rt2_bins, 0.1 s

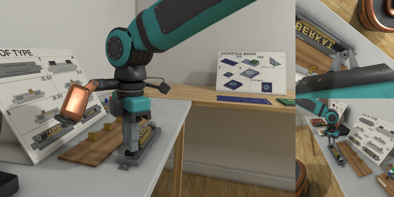R 550 -147 43, 0 0 -100, -81 59 0, 23. Camera 330 274 262, 38 -90 -22, -92 -39 1

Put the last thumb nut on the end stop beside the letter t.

0 128 128 128 128 128 86 255
